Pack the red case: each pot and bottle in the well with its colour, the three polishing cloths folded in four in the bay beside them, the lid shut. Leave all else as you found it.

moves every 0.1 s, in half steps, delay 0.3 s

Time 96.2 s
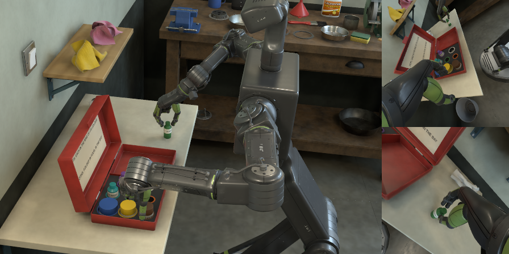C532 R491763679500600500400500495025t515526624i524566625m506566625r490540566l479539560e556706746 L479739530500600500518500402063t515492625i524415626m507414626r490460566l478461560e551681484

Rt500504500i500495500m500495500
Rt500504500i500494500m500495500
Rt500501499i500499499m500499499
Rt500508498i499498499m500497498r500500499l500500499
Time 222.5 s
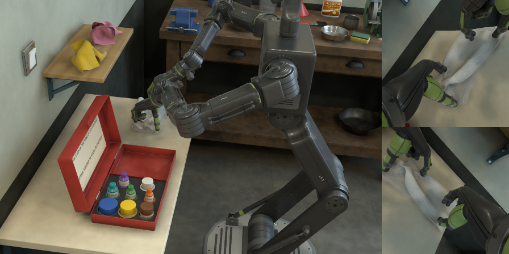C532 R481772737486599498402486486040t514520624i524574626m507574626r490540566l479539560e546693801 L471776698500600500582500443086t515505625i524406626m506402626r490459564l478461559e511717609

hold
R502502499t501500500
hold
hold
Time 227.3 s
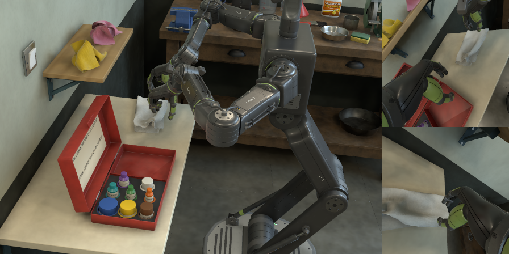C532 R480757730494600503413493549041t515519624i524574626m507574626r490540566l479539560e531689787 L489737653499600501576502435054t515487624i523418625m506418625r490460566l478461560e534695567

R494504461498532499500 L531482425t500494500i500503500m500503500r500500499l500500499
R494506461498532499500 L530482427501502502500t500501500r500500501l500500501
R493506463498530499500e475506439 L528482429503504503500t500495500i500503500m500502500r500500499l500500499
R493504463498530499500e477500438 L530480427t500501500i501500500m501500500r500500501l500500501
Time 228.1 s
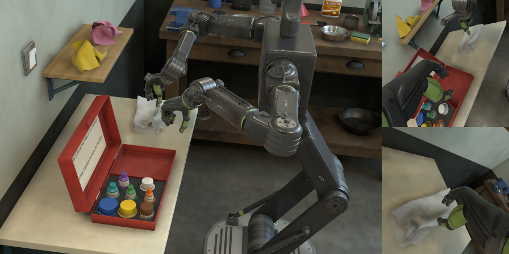C532 R476759713497600503444496583041t515519624i524574626m507574626r490540566l479539560e518694762 L501730621495600505573507432040t515479624i524425625m506424625r490460566l478461559e572689550

R493504463498532499500e491494433 L515490467
R493502463498532499500e495502434 L510494480500502500500
R493502463498532499500e499522435 L506496491
R493502463496530499500e502532438
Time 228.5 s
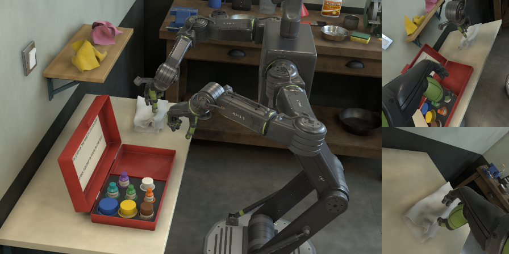C532 R475761705498600502462497593041t515519624i524574626m507574626r490540566l479539560e515695748 L505727610494600507572509431040t515480624i524426625m506425625r490460566l479461559e588688549

R498508470498526499500e503530443
R499504475498522499500
R499500481498516499500
R501498490498510499500
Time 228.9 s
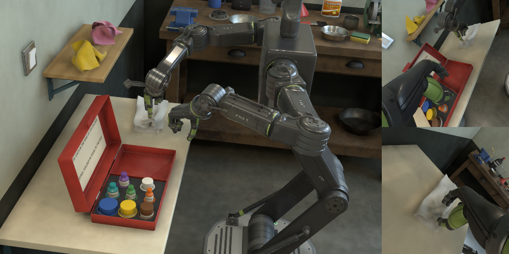C532 R473762696500600501488499599041t515519624i524574626m507574626r490540566l479539560e515698735 L506727606494600507571509430040t515481624i524426625m506425625r490460566l478461560e591687550

R501500496500506500500
hold
hold
hold
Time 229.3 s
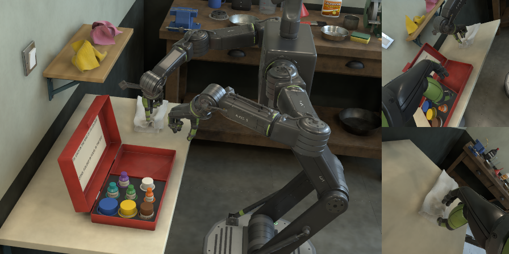C532 R472763692501600500499500600041t515519624i524574626m507574626r490540566l479539560e516700727 L506727606494600507571509430040t515481624i524426625m506425625r490460566l478461560e591688550

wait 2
R500496506 L503498505
hold
R503498505
hold
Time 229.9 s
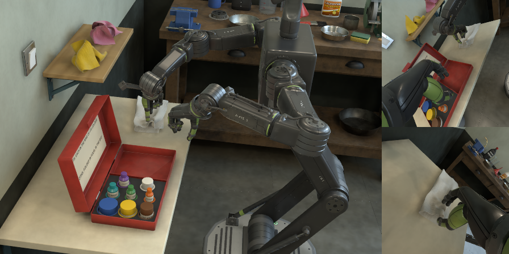C532 R472763692501600500499500600041t515519624i524574626m507574626r490540566l479539560e516701726 L506727607494600507571509430040t515481624i524426625m506425625r490460566l478461560e591688550

hold
R502496509498500501500t500498500i500502500m500502500
R503494519493500504500t500496500i500504500m500505500
R503492536488500505500i500504500
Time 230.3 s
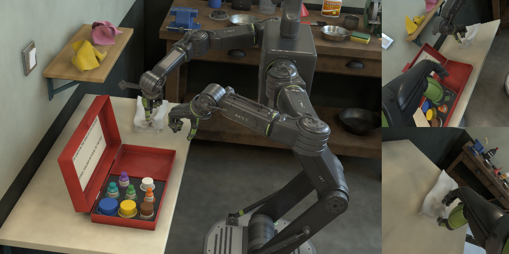C532 R472763692501600500499500600041t515519624i524574626m507574626r490540566l479539560e516701727 L506727607494600507571509430040t515481624i524426625m506425625r490460566l478461560e590688549

R503492549484502506500t500496500i500505500m500505500e497488574
R505490559479502507500t500497500e502470594
R505488568477502508500t500496500i500504500m499504500e508470602
R505488572475502510500e515482604
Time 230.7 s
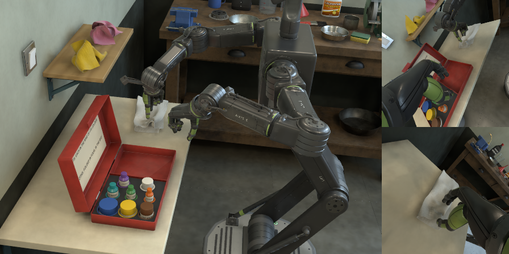C532 R472762696498600496499504600047t515516624i524578626m507578626r490540566l479539560e515700735 L506727607494600507571509430040t515481624i524426625m506425625r490460566l478461560e590688549

R505486572475502510500t500495500i500504500m500504500
R507488572475504508500 L501498502
R505488572475504510500t500496500i500504500m500504500
R505490572475502510500t500497500
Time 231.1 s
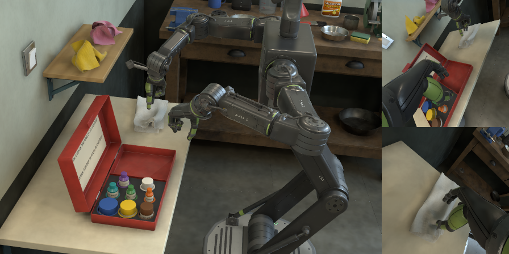C532 R472760711491597477500523597057t515511625i524583626m506583626r490540566l479539560e517695756 L506727607494600507571509430040t515481624i524426625m506425625r490460566l478461560e591687550

R506492570477502508500t500496500i500504500m500504500
R505496566475502508500
R502500561475504508500t500496500i500504500m500504500
R503508557473504507500
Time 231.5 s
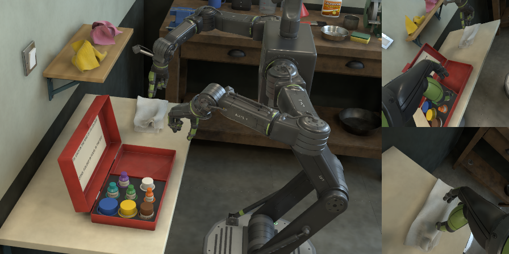C532 R473757725484590460500541591066t515507625i524587626m506587626r490540566l479539560e526695778 L506727607494600507571509430040t515481624i524426625m506425625r490460566l478461560e590687549

R505516551473504507500t500495500i500504500m500504500
R505520549474504505500
R504520547474504505500t500496500i500504500m500504500
R503522544474506505500
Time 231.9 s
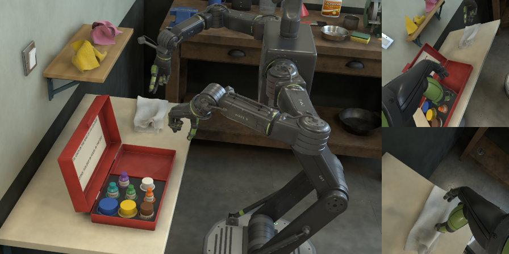C532 R473758737478580444500557582074t515502625i524591626m506592626r490540566l479539560e537697793 L506727607494600507571509430040t515481624i524426625m506425625r490460566l478461560e591687549

R503522544472506505500t500497500i500504500m500504500
R504524545472504505500
R505524543474504505500
R503524534478504504500
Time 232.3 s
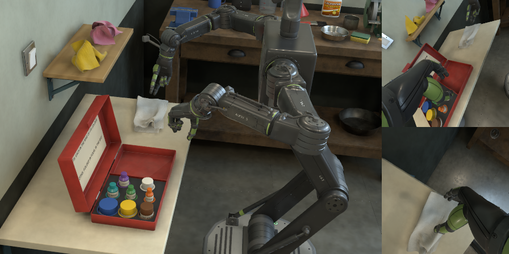C532 R473762746472566430500572569084t515498625i524596626m506596626r490540566l479539560e548701802 L506727607494600507571509430040t515481624i524426625m506425625r490460566l478461560e590687550

R501524525481504503500
R503528513485504502500
R501530502487502503500
R500530492491500502500
